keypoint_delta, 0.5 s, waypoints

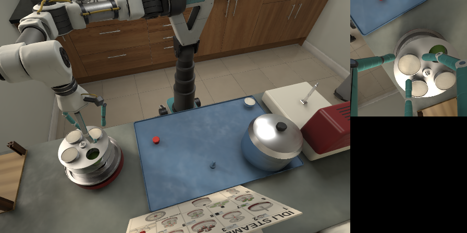R -291 545 365, 0 100 0, -66 0 -75, 65, tips 0 -39 199, 33 19 200, -34 20 199. Base. Camera 734, -1 79 62, 100 1 0

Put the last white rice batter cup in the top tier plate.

R687505579528501471475501529t500500500i500500500m501500500 B500500500
